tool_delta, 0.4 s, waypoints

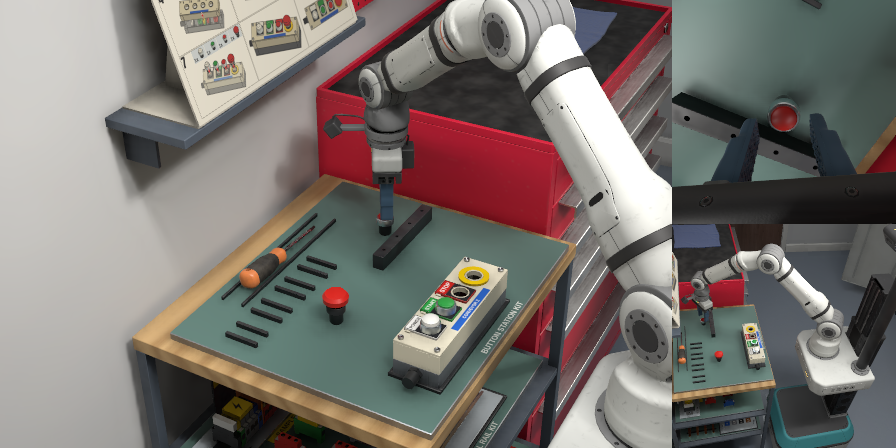R 58 930 1497, 0 100 1, 2 -1 100, 42. Base. Camera 1799, -2 54 84, 100 3 0

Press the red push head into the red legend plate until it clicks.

R502500521500500500500
